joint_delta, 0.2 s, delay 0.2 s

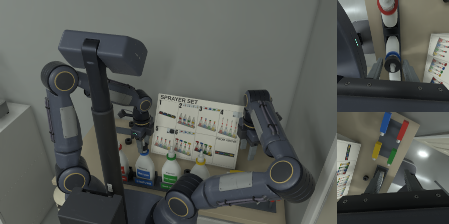R joints -72 -34 -58 109 -48 97 79, 299 -379 1138, 0 0 -100, -89 -46 0, 52. L joints -50 21 -13 115 -13 58 126, 323 30 1061, 0 1 -100, 98 -17 0, 46. Torso joints 571. Base. Camera -577 -304 1891, 80 20 -57, 24 -97 -1

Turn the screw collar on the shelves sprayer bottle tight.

L502502501498502502498460 B500500500
